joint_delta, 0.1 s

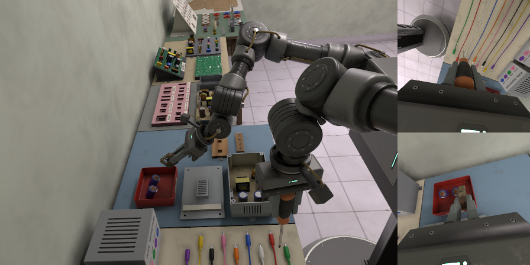R joints 107 15 -120 95 -52 -37 -14, 708 -123 109, 79 1 -62, 1 -100 0, 14. L joints 147 30 -121 121 -66 42 97, 419 224 272, 0 0 -100, 98 18 0, 29. Torso joints 626. Camera 528 615 782, 9 -79 -61, -99 -4 -10

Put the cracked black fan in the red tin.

R478488494436542517449486 L500500500500500500500471
